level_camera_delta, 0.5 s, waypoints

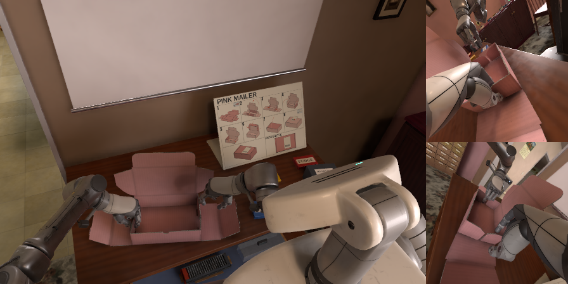R 50 885 635, -18 98 10, -97 -20 17, 24, tips 14 23 134, 17 79 135, 7 48 76, -10 44 71. L -216 956 590, 12 99 4, -98 13 -18, 0, tips 18 -47 133, 18 -59 135, 7 -49 68, -11 -34 75. Base. Camera 1745, 4 68 73, 100 -6 0

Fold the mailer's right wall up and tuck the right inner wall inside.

R553501490472533512501t500499500i500501500m500499504r500500500 L501509499498500500500t503464480i505525488m500500500r500497514 B500500500
